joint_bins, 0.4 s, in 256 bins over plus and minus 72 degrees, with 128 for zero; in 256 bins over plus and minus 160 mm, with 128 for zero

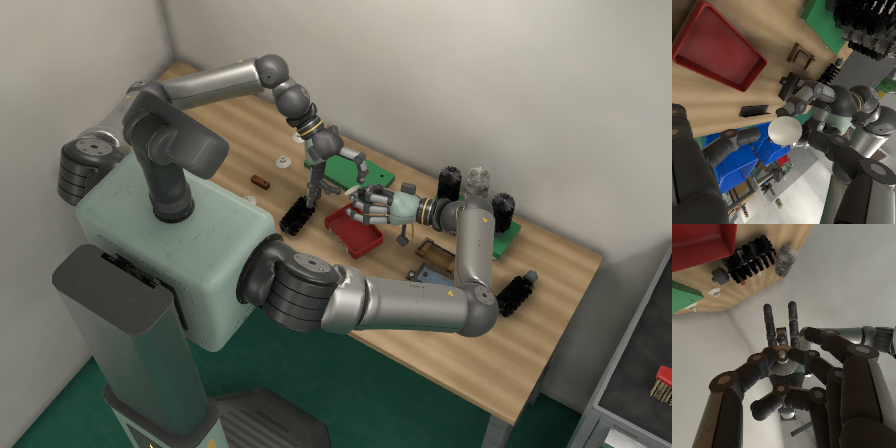R joints 50 44 -66 78 -55 57 -47, 498 -75 178, -22 97 -9, -90 -17 39, 11, tips 0 -17 146, 23 31 146, 0 11 145, -23 -22 97. L joints 61 29 -62 94 -70 8 -104, 503 -51 191, -14 -72 -68, 38 -67 63, 51, tips 0 35 133, 23 -103 129, 0 -33 134, -23 -103 129. Torso joints 783. Base. Camera -481 -709 1696, 48 34 -81, 55 -83 -3

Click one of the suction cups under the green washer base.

128 128 128 128 128 128 128 0 128 128 128 128 128 128 128 128 128 128 128 128 127 127 127 127 129 127 128 98 128 127 126 128 129 127 128 129 127 128 129 127 128 128 128 128
